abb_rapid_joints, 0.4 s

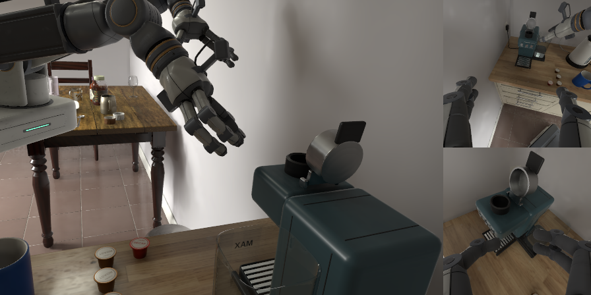R joints -11 102 165 -16 -55 93, 795 -76 259, 75 -7 -65, 10 -97 23, 47, tips 0 -33 129, 12 31 131, -12 31 131. L joints 28 114 41 46 -85 37, 583 252 339, 65 -47 -60, -57 -82 2, 126, tips 0 75 145, 12 -74 147, -12 -74 147. Torso joints 694. Camera 945 -504 423, -35 87 -34, 92 40 7
T_ROB_R: MoveAbsJ [-11.3,102.4,164.6,-15.5,-55.4,92.7], vmax, fine, tool0;
T_ROB_R: g_MoveTo 46.8;
T_ROB_R: Set_thumb [0.0,-32.7,129.4];
T_ROB_R: Set_index [11.5,31.1,131.1];
T_ROB_R: Set_middle [-11.5,31.2,130.8];
T_ROB_L: MoveAbsJ [27.7,114.4,41.4,46.0,-85.2,36.6], vmax, fine, tool0;
T_ROB_L: g_MoveTo 126.1;
T_ROB_L: Set_thumb [0.0,75.1,145.4];
T_ROB_L: Set_index [11.5,-74.1,146.5];
T_ROB_L: Set_middle [-11.5,-74.1,146.5];
Set_torso [694.4];

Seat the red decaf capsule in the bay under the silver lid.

T_ROB_R: MoveAbsJ [-9.8,100.5,138.8,-3.9,-64.7,75.1], vmax, fine, tool0;
T_ROB_R: g_MoveTo 46.6;
T_ROB_R: Set_thumb [0.0,-33.1,130.2];
T_ROB_R: Set_index [11.5,31.2,131.0];
T_ROB_R: Set_middle [-11.5,31.3,130.7];
